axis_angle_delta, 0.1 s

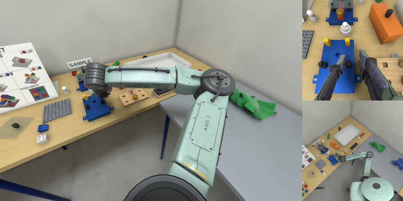R 608 384 86, 45 46 -77, 70 -71 -1, 31. Base. Camera 234 22 485, 69 19 -70, 27 -96 0

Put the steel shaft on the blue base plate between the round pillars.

position: 3.0 -2.9 1.7; rotation: 0.00 -0.07 -1.00 4.1
base: 0.0 0.0 0.0
